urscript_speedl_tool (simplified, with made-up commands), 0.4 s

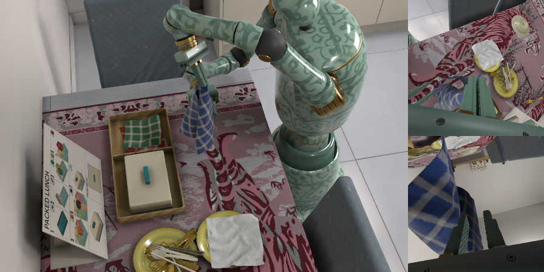R 3 1421 1206, 28 -3 -96, 96 0 28, 25. L -17 1173 1126, 35 80 -49, -54 -25 -80, 2. Base. Camera 1629, -1 79 61, 100 1 0

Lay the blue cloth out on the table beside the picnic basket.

right: speedl(in_tool([0.012, 0.001, 0.047, -0.03, -0.10, 0.01]), a=5)
right: rq_move(208)
left: speedl(in_tool([0.000, 0.000, 0.000, 0.00, 0.00, 0.00]), a=5)
left: rq_move(255)
set_base([0.000, 0.000, 0.000])
